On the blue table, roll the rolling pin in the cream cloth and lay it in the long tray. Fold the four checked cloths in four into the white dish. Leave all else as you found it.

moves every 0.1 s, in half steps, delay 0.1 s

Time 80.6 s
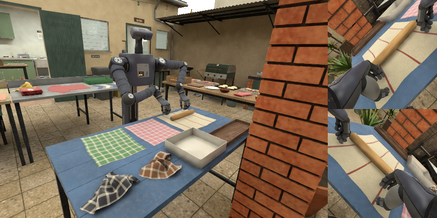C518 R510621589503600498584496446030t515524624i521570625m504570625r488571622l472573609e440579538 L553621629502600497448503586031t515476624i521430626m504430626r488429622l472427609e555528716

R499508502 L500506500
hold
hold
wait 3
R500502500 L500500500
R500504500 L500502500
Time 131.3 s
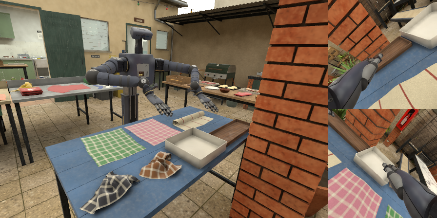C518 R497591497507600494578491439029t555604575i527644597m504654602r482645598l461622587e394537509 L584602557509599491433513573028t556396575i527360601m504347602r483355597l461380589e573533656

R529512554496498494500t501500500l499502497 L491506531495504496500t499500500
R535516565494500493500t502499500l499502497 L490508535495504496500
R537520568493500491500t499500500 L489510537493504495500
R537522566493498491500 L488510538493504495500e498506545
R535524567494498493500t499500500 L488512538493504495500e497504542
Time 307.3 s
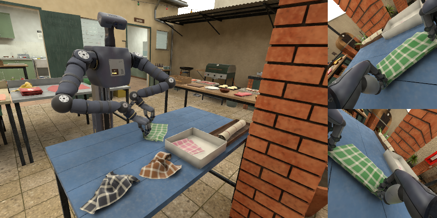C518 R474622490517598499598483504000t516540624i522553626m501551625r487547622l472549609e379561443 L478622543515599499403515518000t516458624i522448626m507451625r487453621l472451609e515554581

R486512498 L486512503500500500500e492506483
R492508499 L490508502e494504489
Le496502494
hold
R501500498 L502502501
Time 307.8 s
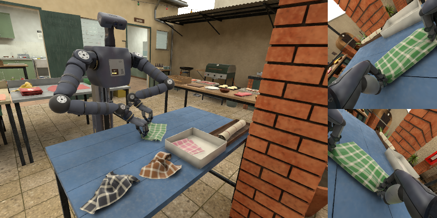C518 R473624490517599499598483504000t516540624i522553626m501551625r487547622l472549609e377561444 L476624543515599499403515518000t516458624i522448626m507451625r487453621l472451609e513555579

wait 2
Rt505538478
Rt503530485i497481492m503494496r500504500l499504501 Lt504472485i497519491m498506496r500495501l499496501
Rt501507496i498500498m502506499r499514501l498511501 Lt501495496i499498499m498493499r499485502l498486501
Rt499485500i499515500m502518501r499523500l499522500 Lt500516500i499484499m499480501r498474502l499479501
Rt500480501i500518500m501514500r500517500 L499500502t499522501i499482500m498483501r500483500l501480499
Rt499480502i500518499m501515501r501509499 L500500500498500499500t499522502i499483499m498484501r501492498
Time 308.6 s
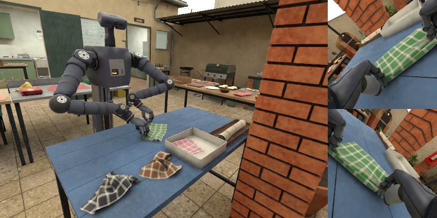C518 R473624490517599499598483504012t515534623i521561626m503563625r487565622l471565610e376561444 L476624543515599499403515518011t516464623i521439626m505438625r486433623l471434611e513555579

Rt500491500i500508499m500507500r501505500l502506499 Lt499510501i500493500m499492500r501496498
Rt500498500i500502499 Lt500502500m500496500
hold
Rt500501500l500501500 Li500501500
hold
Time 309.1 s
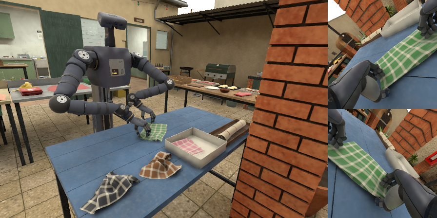C518 R473624490517599499598483504035t515522624i521572625m504572625r488572622l473574609e377561444 L476624543515599498403515518036t515478624i521428626m504428625r487427621l472425609e513555579

hold
L497498501e500496494
R498498499 Le500494489
hold
R498498499498500499500 L500498500e501494492
L499498502e500492489
R500498500 L497498501e499494491
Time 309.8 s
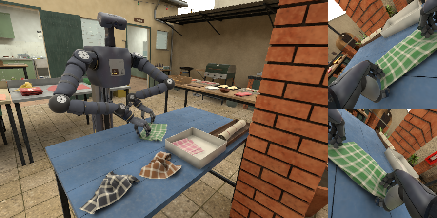C518 R472623490517598499598483504035t515522624i521572625m504572625r488572622l473574609e376561443 L476623543515599498403515518036t515478624i521428626m504428625r487427621l472425609e513554576

R500498500 L497498501e499496493
R498498499 Le500496494
R498498499
L500498500
hold
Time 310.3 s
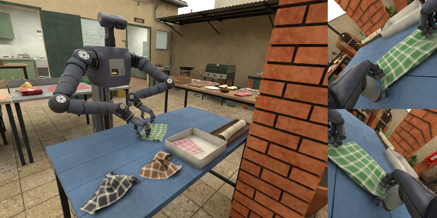C518 R472623490517598499598483504035t515522624i521572625m504572625r488572622l473574609e376561443 L476623543515599498403515518036t515478624i521428626m504428625r487427621l472425609e513553575

hold
R500496500 L497496501
R497490501499500502500 L497492501501498503500e502492494
R496482500500500504500 L496484500500498504500e506488496
R496476500501500507500 L496474500500500506500e511482500
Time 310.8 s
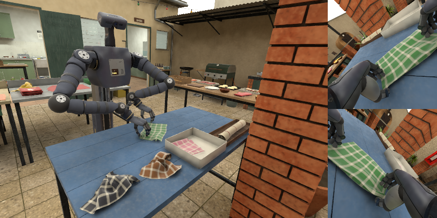C518 R472621490516599499599484504035t515522624i521572625m504572625r488572622l473574609e376560442 L475621543513599498402513517036t515478624i521428626m504428625r487427621l472425609e514552575

R498468499501500509500 L497466501501500509500
R500462500500498511500 L502462501502500510500
R504460500501500509500 L506462500501500509500
R511462500501500507500 L511462500500500506500
R520464500500500504500 L518464499500500504500
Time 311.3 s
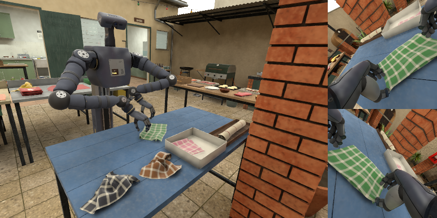C518 R472611490508600499600492504035t515522624i521572625m504572625r488572622l473574609e381554439 L476611544505600499402506517036t515478624i521428626m504428625r487427621l472425609e519545578

R526466500500500504500 L525466498500500504500e523458523
R533468499500500506500 L533468499501500507500e524448530
R538468499500500506500 L538470499
R536474498500500504500 L536476498500500504500
R531482498500500504500 L531482498500500504500
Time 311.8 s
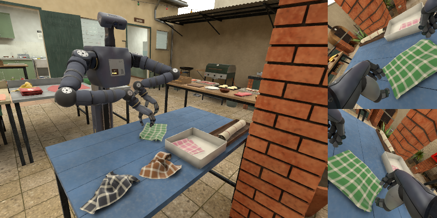C518 R480603489504600499600497504035t515522624i521572625m504572625r488572622l473574609e391550438 L483603543501600500401501517036t515478624i521428626m504428625r487427621l472425609e524533587

R520488498 L522488500
R513492501 L512492498
L504496500
hold
R500500500 L500500500
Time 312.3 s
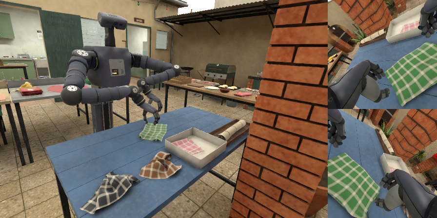C518 R484601489502600499600498504035t515522624i521572625m504572625r488572622l473574609e395549439 L488600543500600500401500517036t515478624i521428626m504428625r487427621l472425609e526530591

hold
Rt500496500i500504500m500504500r500504500l500504500 Lt500504501i500496500m500496500r500496500l500496500
R499500502500502500500 L503500499499502502500t500506501i500494500m500495500r500495500l500494500
R497500501500504500500 L508500497499506502500t500505500
R496500505503510499500 L516500494498512499500m500498500
R492500508503516499500e501506503 L523500492498518499500
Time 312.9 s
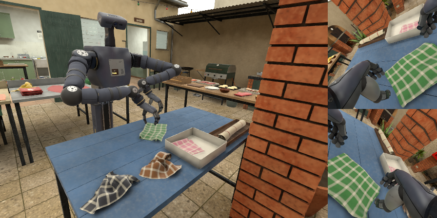C518 R484601489502600500600498500043t515518624i521576625m504576625r488576622l472578609e395550439 L489601542499600499402499522046t515484624i521422626m504423625r487422621l472420609e526528593

R490500509501520498500 L529500488498526499500
R489500511501524498500 L533500484496530498500e505466539
R488500512503526499500 L533502484496532498500e503464538
R488502512503526497500 L531502483496532498500e502478551
R489502511502526496500 L529502482496532498500e497496558
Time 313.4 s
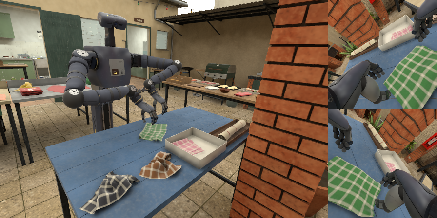C518 R481601492504600502597496477043t515518624i521576625m504576625r488576622l472578609e395555442 L498601537500600497412501548047t515484624i521422626m504423625r487422621l472420609e527520604

R488502512501526498500 L527502481496532498500e494506556
R488502512503526499500 L527500481496532500500e493500553
R488504512503526499500 L525502482496532500500e494492541
R488502512501526498500 L523502482494532498500
R486504512501526498500 L519504480496532498500
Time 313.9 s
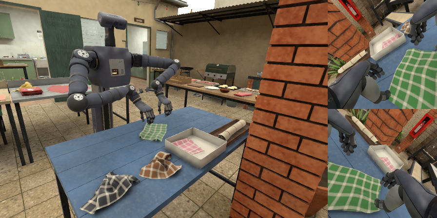C518 R478601496507600502588495453043t515518624i521576625m504576625r488576622l472578609e397561447 L505602532499600494431504573047t515484624i521422626m504423625r487422621l472420609e526519616

R487504514503526497500 L518504479497532501500e497490516
R490506518503528497500 L516504477498532504500e497496512
R494508524503528497500 L514504473498532504500e500494500
R497510527502528496500 L511506470498532504500
R498512530502528496500 L508508466501532503500
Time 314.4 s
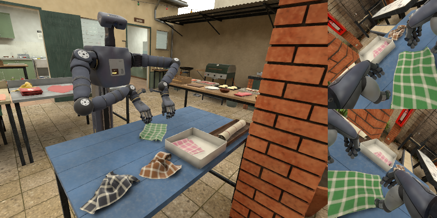C518 R476604502511599502571494430043t515518624i521576625m504576625r488576622l472578609e401569456 L509604524494600494460504592047t515484624i521422626m504422625r487422621l472420609e526516616

R499512532503528497500 L506510466501532503500
R501514533503528497500 L503512467498532504500
R503516534503528497500 L501512468498532504500
R504520532503528497500e525524550 L499514471498532504500
R505522528502528496500 L500516474499532502500
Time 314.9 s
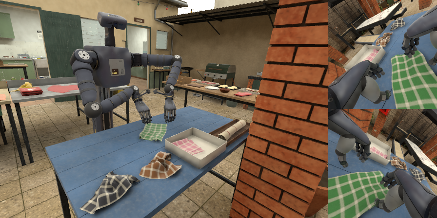C518 R476608511514599502551494414043t515518624i521576625m504576625r488576622l472578609e407577469 L509607516490599495487503599047t515484624i521422626m504422625r487422621l472420609e528509602

R504522521501526498500 L502516479499530502500
R504522517503526499500 L501514483499528502500
R506526511503524497500 L500518489499526502500e494486448
R506530507501520498500 L501524498501522503500e497508471
R507534505501516498500 L498532504504520502500
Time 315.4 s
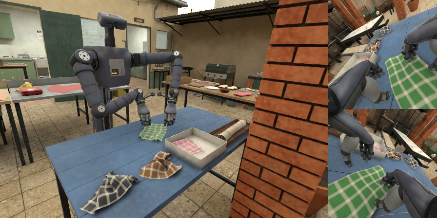C518 R478615515516599500530495405043t515518624i521576625m504576625r488576622l472578609e409582480 L510612512487599498513504599047t515484624i521422626m504422625r487422621l472420609e526504587

R506540502500514500500 L501534503502516501500
R505540498500512500500 L501532498498512499500
R503530497500510500500 L501526498498508499500
R502518501 L500516500500504500500
R502508501 L500506500500502500500
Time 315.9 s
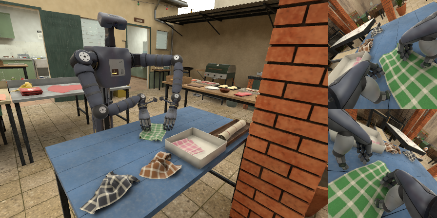C518 R479624515516599498520495402043t515518624i521576625m504576625r488576622l472578609e408585485 L510619512487599500523503597047t515484624i521422626m504422625r487422621l472420609e526511584

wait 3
R498500499
R500502500
R500506500
hold
R500502500
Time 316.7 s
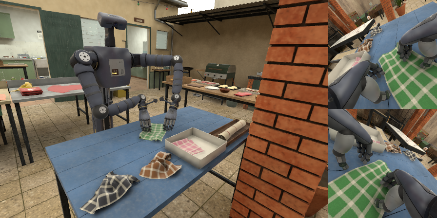C518 R479625514516599498520495402043t515518624i521576625m504576625r488576622l472578609e408585485 L510620512487599500524503597047t515484624i521422626m504422625r487422621l472420609e526511584

R500502500
R500502500
R500504500
hold
hold
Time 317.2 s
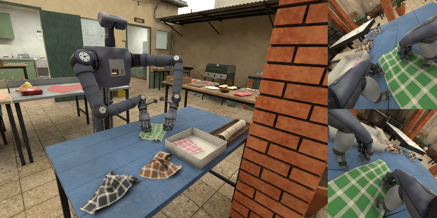C518 R479625515517599499520495402043t515518624i521576625m504576625r488576622l472578609e408585485 L510620513487599500524503597047t515484624i521422626m504422625r487422621l472420609e526511584

R500504500
Rt500499500
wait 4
R498502499t500499501m501500500
R496502500
R491502501
R487504501t499498500
R485504500m499500500
R485504500
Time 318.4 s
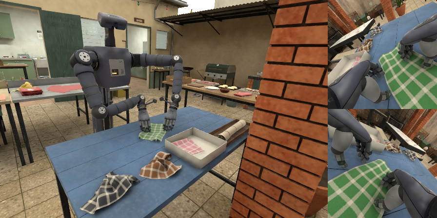C518 R478625515517599499520495402043t517518625i521576625m505576625r488576622l472578609e406586485 L510620513487599500524503597047t515484624i521422626m504422625r487422621l472420609e526511584

R487504501
R491506501t497498500
R494506500
hold
Rt496498500
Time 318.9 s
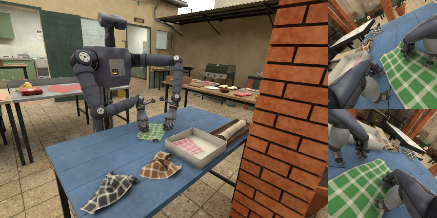C518 R476625515517599499520495402043t517517625i521576625m504576625r488576622l472578609e405586484 L510620513487599500524503597047t515484624i521422626m504422625r487422621l472420609e526511584

hold
Rt495498500
Rm501500500
L496500500t500504500i500497500m500496500r500496500l500496500
L493500501
L487500501499502502500t500503500l500498500
Rt495499499m499500500 L480500500499504502500
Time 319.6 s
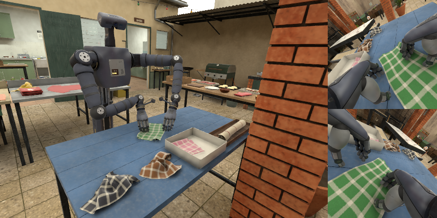C518 R476625515517599499520495402044t516517625i521576625m505576625r488576622l472578609e405586484 L508620513487599500524504597054t515488624i521419626m504419625r487419621l472416609e526511585

L473502502499506502500
Rt495499500 L469504502499506502500
L473506502498506504500
L484508502498506504500
L493512501501504503500
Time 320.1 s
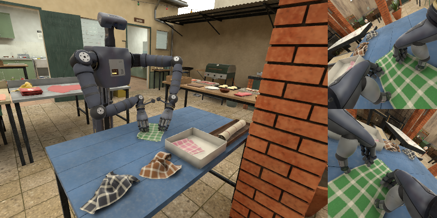C518 R476625515517599499520495402043t514518624i521576625m504576625r488576622l472578609e405586484 L501621513484599499529505595054t515488624i521419626m504419625r487418621l473416609e526514585

L498516499
Rt497498500 L498514499
L498510499
L500506500
Rt498498500
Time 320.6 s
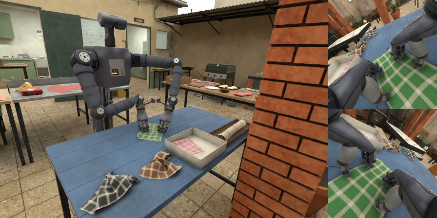C518 R476625515517599499520495402044t514517624i521576625m504576625r488576622l472578609e405586484 L501624513484599500530505595054t515488624i521419626m504419625r487418621l473416609e526516584

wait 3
L500504500
L500508500
Rm501500500
L500506500
Rt498499500
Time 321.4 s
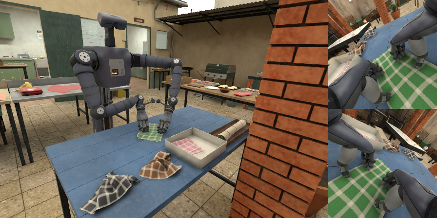C518 R475625515517599499520495402043t515517624i521576625m504576625r488576622l472578609e405586484 L501625513484599500530505595054t515488624i521419626m504419625r487418621l473416609e526517584

hold
Rm499500500
Rt498498501
R498506499
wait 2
Rt499505500i500496500m500495500r500494500l500495500 Lt500494500i500505500m500505500r500505500l500505500
Rt500506499
Rt500506499i500496500m500495500r500494500l500495500 Li500505500m500505500r500505500l500505500
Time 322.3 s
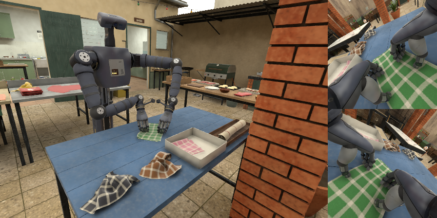C518 R475625515517599499520496402038t515520625i521573625m504572625r488572622l472574609e405586484 L501625513484599501530504595049t515486624i521423626m504422625r487422621l473420609e526517583

Rt500506499i500496500m500495500r500494500l500495500 Lt500495500i500506500m500505500r500505500l500505500
Ri500496500r500494500l500495500 Li500506500m500505500r500505500l500505500
Ri500496500m500496500r500494499l500495500 Lt499496500i500506500m500505500r500504500l500505500
Rt499503500i500496500m500496500r500494499l500495500 Lt499495500i500507500m500505500r500504500l500505500
R500508500i500496500m500496500r500494500l500495500 Li500506500m500505500r500504500l500505500
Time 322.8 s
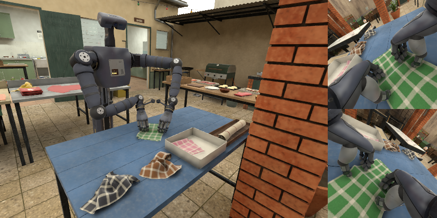C518 R475625515517599499520495402028t516524624i521568625m504567625r488564622l472568609e405586484 L501625513484599501530504595039t516483624i521431626m504429626r487428621l473427609e526517583

Rt499504500i500496500m500496500l500495500 Lt499495500i500507500m500506500r500504500l500505500
R499506497i500496500m500496500r500495500l500495500 Lt500495500i500507500m500506500r500504500l500505500
Rt499504500i500496500m500496500r500494500l500495500 Lt500495500i500507500m500506500r500504500l500505500
Rt499504500i500496500m500496500r500494500l500495500 Lt500494500i500507500m500506500r500504500l500505500
Rt499505500i500496500m500496500r500494500l500495500 Lt500494500i500507500m500506500r500504500l500505500
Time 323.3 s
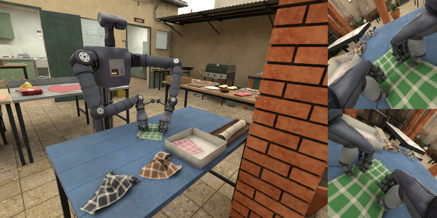C518 R475625515517599498520495402018t515528624i521561625m504561625r488556622l472559609e405586484 L501625513484599500530505595024t515478625i521442626m504437626r487435621l473435609e526517583

R500508500t500505500i500496500m500496500r500494500l501495500 Lt500494500i500507499m500506499r500504500l500505500
Rt500505500i500496500m500496500r500494499l501495500 Lt499494500i500508499m500506500r500504500l500505500
Rt500506500i500495500m500496501r500500499l500495500 Lt499494500i500506499m500506500r500504500l500505500
R497508501500502500500t500506500i500495500m500496501l500495500 L502506501t499493500m500505500r500504500l500505500
R498508499t499507500i500495500m500496501 Lt499493499m500506499r500504500l500505500
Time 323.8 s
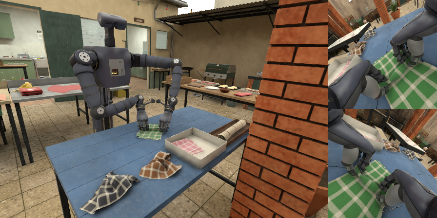C518 R475625515517599498520495402007t516533625i521555626m504556625r488551621l472551609e405586485 L501625513484599500530505595008t515471625i521451625m504445626r487441621l473443609e526517584

Rt499507499i500494499m500501500 Lt500496499m500506499r500504500l500505500
Rt499508499i500494499 Lm500506499r500504500l500505500
R497508501t500505499i500497499m500499500 Lt500495499i499501500m499500500r500507500l500504500
R498506499t501520493i499490496m500494499r500499500 Lt501479494i498509497m500503498r500508500
Rt503534484i498481492m501489496r500497499 Lt503465485i498517492m501507495
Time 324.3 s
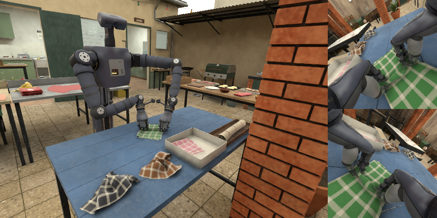C518 R475625515517598498520495402001t516537626i522552626m504555625r488552621l472549609e405586485 L501625513484599500530505595004t515469625i521450626m504450625r487449622l472451609e526517584

Rt505543476i497477488m501487494r501496498 Lt505458478i498522488m501510494
R498508499r501496498 L502506501
R498508499m501488494 Lt505461479i498523488
Rr500499500 Lt504461479m502509496
L500506500i497525487
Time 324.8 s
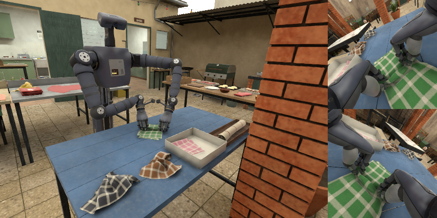C518 R475625515517599498520495402000t516540625i522553626m506553625r488548619l472549609e405586485 L501625513484599500530505595000t516463624i521449626m503454623r487454621l473451609e526517584

hold
Rr500499500 Lm500509495
R498506499 L500508500t504461479
hold
Rr500498499 L499506502
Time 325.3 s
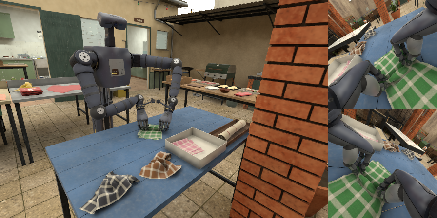C518 R475625515517598498520495402000t517540625i522553626m507553625r488547620l472549609e405586485 L501625513484599500530505595000t518463624i522448626m507453624r487454621l473451609e526517584

R498508499
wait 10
R498506499 L500502500
R498502499 L500500500
R499496497 L500496500
R501490498500498500500 L500488500
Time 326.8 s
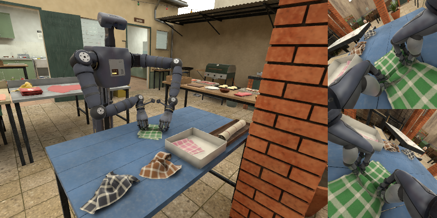C518 R475624515517599498520495402000t517540625i522553626m507553625r488547619l472549609e405586485 L501624513484599500530505595000t518463624i522448626m507453624r487454621l473451609e526516584

R501480498500498500500 L500480500500498500500
R501474498500498500500 L500474500
R502472501500498500500e489506515 L499472502500498500500
R501472498500498500500e472520536 L500472500
R501474498500498500500e472522540 L500474500500498500500
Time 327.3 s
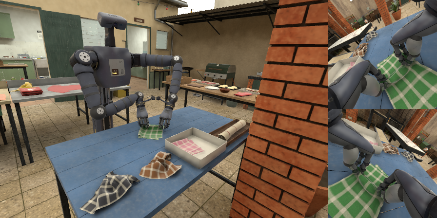C518 R476618514517599499522495403000t517540625i522553626m507553625r488546619l472549609e403588488 L501618513484599500528505596000t518463624i522448626m507453624r487454621l473451609e526510585

R501476498e480516533 L500474500
R501478498e487510525 L500478500
R501482498500498500500e491508520 L500484500500498500500
R501490498e495506513 L500490500
R498494499m498488494e497502507 L500494500
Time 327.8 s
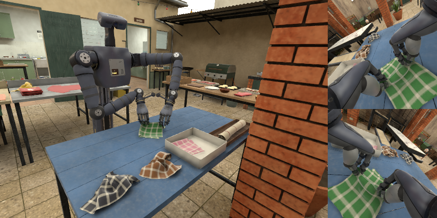C518 R476613514516599499523495403000t517541625i522553626m507553625r488546619l472549609e400591494 L501612513484599499527505596000t518463624i522448626m507453624r487454621l473451609e526505586

L500496500
hold
hold
hold
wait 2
Le502508510
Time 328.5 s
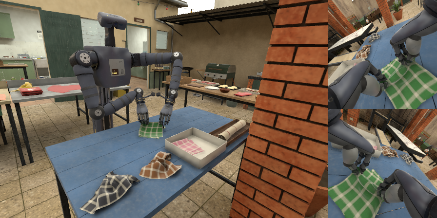C518 R476612514517599499523495403000t516541624i522553626m505551625r488546619l472549609e399591495 L501612513484599499527505596000t518463624i522448626m507453624r487454621l473451609e526505586

hold
Le501510507
Le503512514
hold
Le503512514
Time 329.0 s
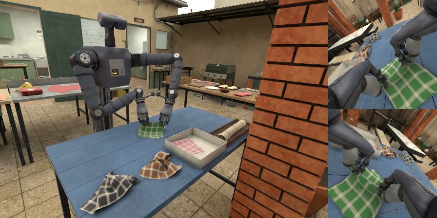C518 R476612514517599499523495403000t516541624i522553626m505551625r488546619l472549609e399591494 L501612513484599499527505596000t518463624i522448626m507453624r487454621l473451609e527507589

hold
Le502512512
Le502516516
hold
L500500500e503518514
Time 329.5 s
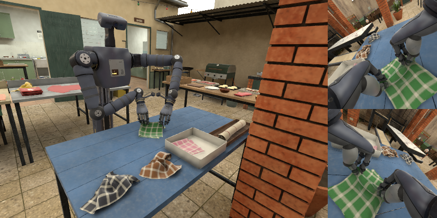C518 R476612514517599499523495403000t516541624i522553626m505551625r488546619l472549609e400592495 L501612513484599499527505596000t518463624i522448626m507453624r487454621l473451609e527511592

Le502524520
R500502500e502504501 Le501524522
Re500498500 Le500526522
Le499530523
Le498534525
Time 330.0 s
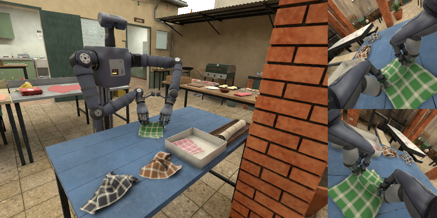C518 R476612514517599499523495403000t516541624i522553626m505551625r488546619l472549609e399591495 L501612513484599499527505596000t518463624i522448626m507453624r487454621l473451609e528518598

Le496538529
Le495542528
Le492544529
Le489548530
Le487550525
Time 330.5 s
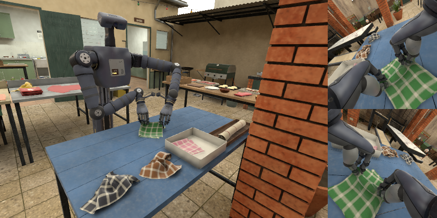C518 R476612514517599499523495403000t516541624i522553626m505551625r488546619l472549609e399591495 L501612513484599499527505596000t518463624i522448626m507453624r487454621l473451609e526529606

Le485550524
Le484550523
Le481550520
Le478552517
Le477550514
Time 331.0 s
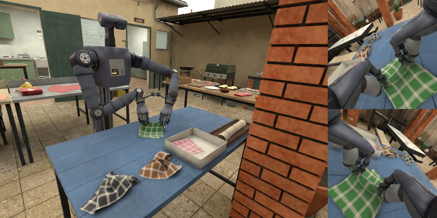C518 R476612514517599499523495403000t516541624i522553626m505551625r488546619l472549609e399591495 L501612513484599499527505596000t518463624i522448626m507453624r487454621l473451609e521543612

R501496498 L500496500
R502490496500498500500 L501490498498498499500
R505480493498494499500e502500501 L504480495498494499500
R507470488498492499500e502500501 L506470496497490501500
R511458485498488499500e509498495 L510458496497486501500
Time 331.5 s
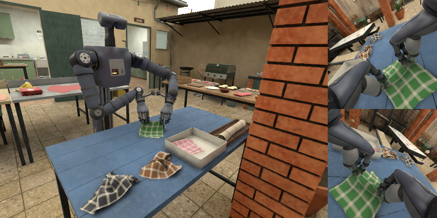C518 R477607512517599499528494404000t516541624i522553626m505551625r488546619l472549609e400591494 L503607513484599497521507598000t518463624i522448626m507453624r487454621l473451609e520545614

R517448481496484498500e514494488 L515452495498484499500
R517454481496484500500 L513454490498486499500e493510510
R514464482496488500500 L509462489497490501500e475552507
R514468482496490498500 L510470491498490499500e456586501
R517466481496488498500 L517466492496488498500e441602490
